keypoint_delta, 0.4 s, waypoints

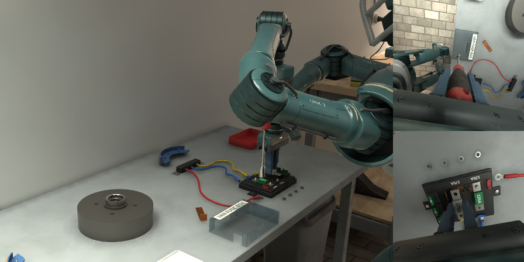R 242 597 1459, 0 100 0, -63 0 -78, 17. L 175 341 1186, 0 100 0, -72 0 70, 34. Base. Camera 652, 1 31 95, 100 -2 0

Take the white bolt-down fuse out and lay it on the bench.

R549487561497500495505500505 L500499500525501476477501523 B500500500
